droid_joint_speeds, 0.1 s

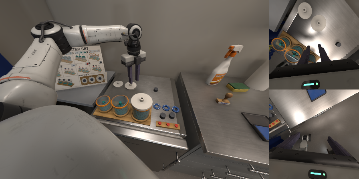R joints -22 132 35 107 -51 84 -138, 400 -300 245, 0 0 -100, -11 -99 0, 128. L joints 115 58 -111 91 -76 91 -73, 482 354 145, -1 -1 -100, 97 -23 -1, 37. Torso joints 353. Base. Head 40 42. Camera 134 54 479, 57 48 -67, 64 -76 0

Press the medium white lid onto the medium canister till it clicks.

[-0.01, 0.00, 0.00, 0.00, 0.00, 0.00, 0.00, 0.00, -0.32, -0.11, -0.05, -0.72, -0.07, -0.20, -0.61, 0.71, 0.001, 0.000, 0.000, 0.00, 0.00, 0.00]
